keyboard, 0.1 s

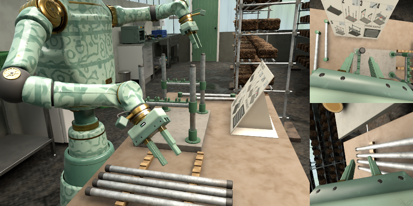R 25 337 593, 55 69 -48, -74 67 12, 38. L 203 115 1252, 38 90 -19, -42 -1 -91, 44. Base. Camera 483, -1 30 95, 100 4 0

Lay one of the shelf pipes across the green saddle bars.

R> a2 f1 w4 i3 e3 l1 L> d12 f5 w21 k1 e1 l1
